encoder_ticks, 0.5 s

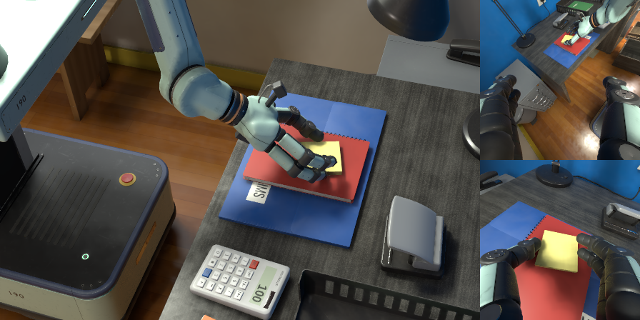R joints -41 69 -52 111 138 52 -71, 756 -104 47, 77 24 -60, 38 -92 12, 66, tips 0 -46 177, 15 39 178, -15 45 178. L joints 3 -12 -12 143 46 27 -33, 462 233 283, 60 -46 -66, -70 -70 -14, 152, tips 0 92 177, 15 -91 178, -15 -91 178. Torso joints 465. Camera 947 -1018 1073, -24 62 -75, 95 31 -4
1585,2832,1462,3307,3618,2634,1244,66,0,-46,177,15,39,178,-15,45,178,2083,1914,1907,3680,2571,2357,1673,152,0,92,177,15,-91,178,-15,-91,178,465

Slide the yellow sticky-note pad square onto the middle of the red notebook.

1449,2903,1421,3350,3880,2509,1340,51,0,-42,177,15,39,178,-15,39,178,2083,1914,1907,3680,2572,2356,1673,152,0,92,177,15,-91,178,-15,-91,178,465
